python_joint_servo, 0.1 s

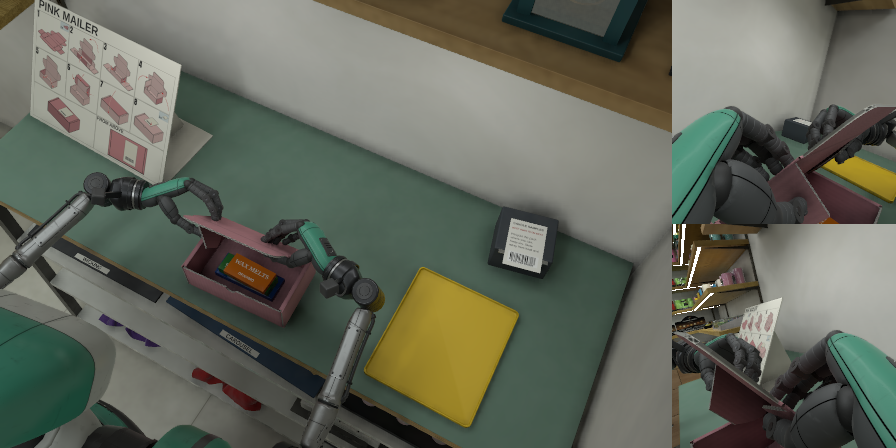R joints 29 13 -3 86 95 -72 -21, 533 -63 155, -19 89 -42, 78 40 49, 10, tips 16 29 123, 20 54 126, 4 53 125, -12 50 122, -28 49 109. L joints 34 34 -25 87 120 -55 -26, 528 69 153, -21 -88 -43, -78 41 -47, 28, tips 15 -22 124, 21 -63 124, 4 -66 125, -12 -64 121, -27 -63 109. Torso joints 241. Base. Camera 2 -426 1208, 50 21 -84, 40 -91 1
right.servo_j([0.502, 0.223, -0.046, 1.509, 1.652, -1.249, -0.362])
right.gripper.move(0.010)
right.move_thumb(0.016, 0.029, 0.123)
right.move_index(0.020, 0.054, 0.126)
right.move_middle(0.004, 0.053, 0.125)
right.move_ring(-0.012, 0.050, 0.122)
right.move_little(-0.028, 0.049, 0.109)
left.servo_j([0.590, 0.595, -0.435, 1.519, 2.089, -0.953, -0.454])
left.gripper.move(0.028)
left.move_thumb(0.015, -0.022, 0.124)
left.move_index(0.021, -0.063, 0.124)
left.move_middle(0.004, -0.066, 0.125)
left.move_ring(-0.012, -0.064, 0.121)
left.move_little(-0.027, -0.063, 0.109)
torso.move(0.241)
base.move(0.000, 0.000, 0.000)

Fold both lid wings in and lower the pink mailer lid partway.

right.servo_j([0.464, 0.212, -0.035, 1.510, 1.684, -1.257, -0.524])
right.gripper.move(0.000)
right.move_thumb(0.014, 0.039, 0.121)
right.move_index(0.020, 0.041, 0.120)
right.move_middle(0.004, 0.046, 0.122)
right.move_ring(-0.011, 0.046, 0.119)
left.servo_j([0.529, 0.572, -0.396, 1.544, 2.101, -0.950, -0.614])
left.gripper.move(0.011)
left.move_thumb(0.014, -0.031, 0.123)
left.move_index(0.021, -0.062, 0.125)
left.move_middle(0.004, -0.064, 0.125)
left.move_ring(-0.012, -0.065, 0.121)
left.move_little(-0.027, -0.062, 0.109)
torso.move(0.240)
